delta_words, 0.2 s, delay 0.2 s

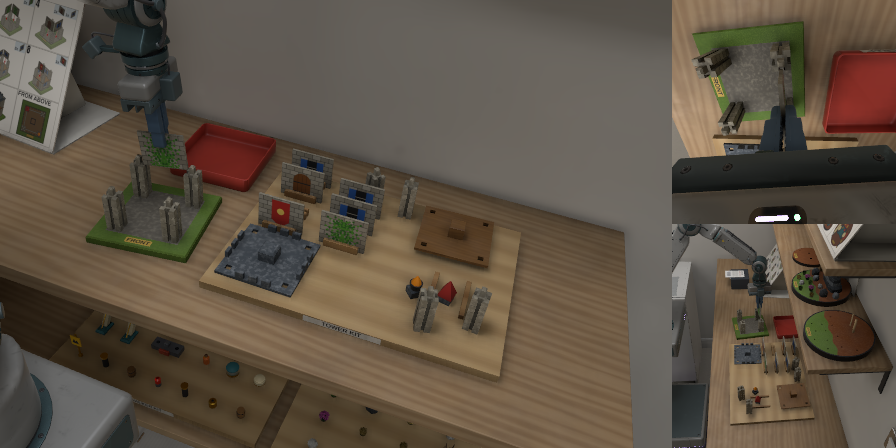R -236 547 867, 9 100 -2, 20 0 98, 3. Camera 685, 6 63 78, 100 -9 0

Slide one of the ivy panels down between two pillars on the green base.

R left 1 down 9 away 1 tipleft 1 close 3
